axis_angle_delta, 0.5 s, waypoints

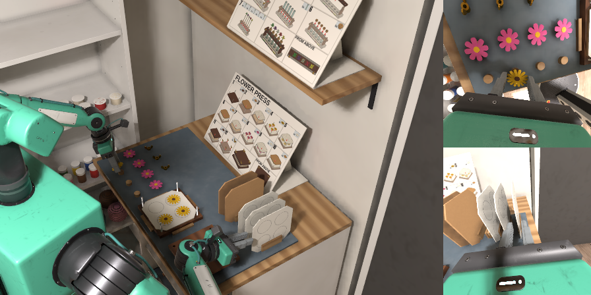R 598 -197 104, 92 -29 -26, -30 -96 1, 19. L 608 406 53, 13 -26 -96, -63 -76 13, 45. Base. Camera -283 -822 1366, 59 49 -64, 64 -77 0

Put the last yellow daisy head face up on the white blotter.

right position: 2.0 -0.7 -0.6; rotation: 0.96 -0.16 0.24 0.2
left position: -1.9 -10.8 3.4; rotation: 0.89 0.45 0.01 7.8; gripper: 4.2
base: 0.0 0.0 0.0
